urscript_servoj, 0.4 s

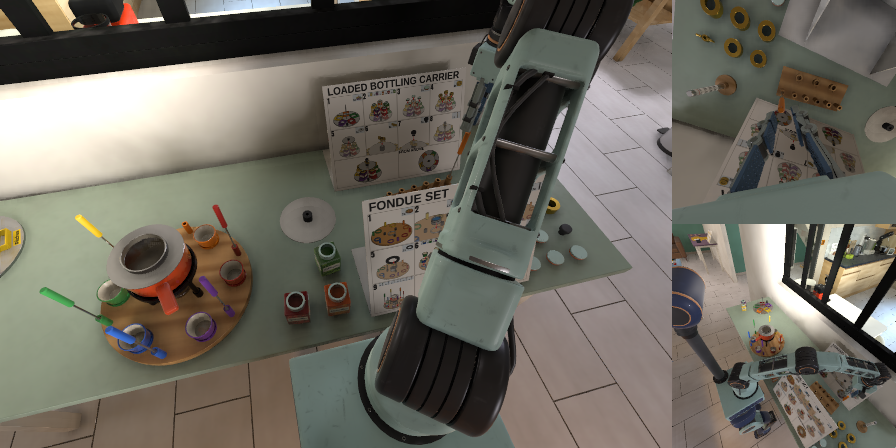R joints 37 51 5 56 -5 75 -70, 552 -364 250, -3 1 -100, -60 80 3, 28. Torso joints 405. Base. Camera -11 118 750, 55 -13 -83, -23 -97 0
servoj([0.6460, 0.8940, 0.0864, 0.9745, -0.0792, 1.3113, -1.2130])
rq_move(204)
set_torso([0.405])
set_base([0.000, 0.000, 0.0000])

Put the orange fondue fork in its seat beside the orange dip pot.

servoj([0.6545, 0.9264, 0.0846, 0.9949, -0.0810, 1.2588, -1.2203])
set_base([0.000, 0.000, -0.0001])
